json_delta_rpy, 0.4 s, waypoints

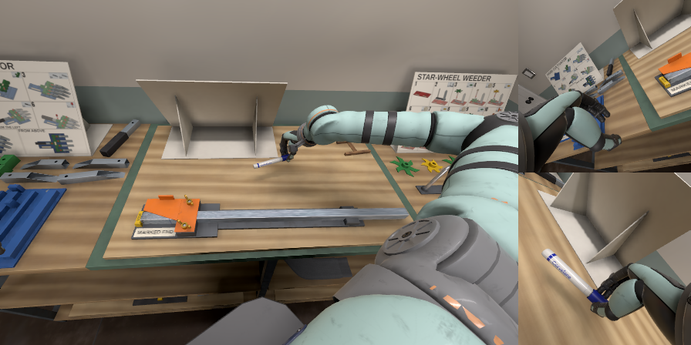R 454 -404 95, 0 6 -100, 98 -17 -1, 15, tips 13 25 104, 17 52 106, 3 53 105. L 436 248 173, 3 -13 -99, -99 14 -5, 33, tips 13 -16 105, 18 -62 106, 3 -63 106. Base. Head -33 44. Camera 113 -46 551, 53 -40 -75, -55 -84 6

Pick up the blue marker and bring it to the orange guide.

{"right": {"position": {"x": 23.5, "y": 72.8, "z": 18.7}, "rotation": {"roll": 5.6, "pitch": -3.1, "yaw": 27.3}, "grip": 0.00, "thumb": {"thumb_x": 1.2, "thumb_y": 13.5, "thumb_z": -3.7}, "index": {"index_x": -0.6, "index_y": -9.5, "index_z": -3.0}, "middle": {"middle_x": 0.2, "middle_y": -4.0, "middle_z": -1.4}}, "left": {"position": {"x": 17.3, "y": -83.7, "z": 20.0}, "rotation": {"roll": -9.8, "pitch": -7.5, "yaw": -27.2}, "grip": 0.42, "thumb": {"thumb_x": 0.3, "thumb_y": -0.6, "thumb_z": 0.0}, "index": {"index_x": 0.0, "index_y": 0.4, "index_z": 0.0}, "middle": {"middle_x": 0.0, "middle_y": 0.4, "middle_z": -0.1}}, "base": {"forward": 0.1, "left": -0.1, "turn_left": 0.0}, "head": {"pan": 0.1, "tilt": 0.0}}
